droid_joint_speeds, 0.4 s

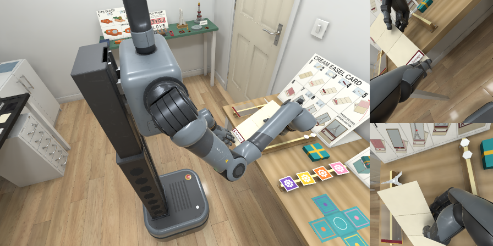R joints 26 15 -18 84 54 -87 69, 562 -42 78, -43 79 -42, 59 -10 -80, 19, tips 17 29 123, 25 65 125, 6 64 125, -13 40 67. L joints 16 27 -84 117 -7 -94 85, 291 -18 -8, -21 9 -97, -98 1 21, 28, tips 58 -103 74, 33 -143 96, 6 -153 101, -22 -144 97. Torso joints 716. Base. Camera 38 -568 778, 13 68 -72, 96 -26 -8

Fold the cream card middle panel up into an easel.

[0.00, 0.00, 0.00, 0.00, 0.00, 0.00, 0.00, 0.94, 0.000, 0.006, 0.000, -0.001, -0.013, 0.000, 0.000, -0.015, 0.000, 0.000, 0.000, 0.000, 0.00, 0.00, 0.00, 0.00, 0.00, 0.00, 0.00, 0.71, 0.000, 0.000, 0.000, 0.000, 0.000, 0.000, 0.000, 0.000, 0.000, 0.000, 0.000, 0.000, 0.000, 0.000, 0.000, 0.000]
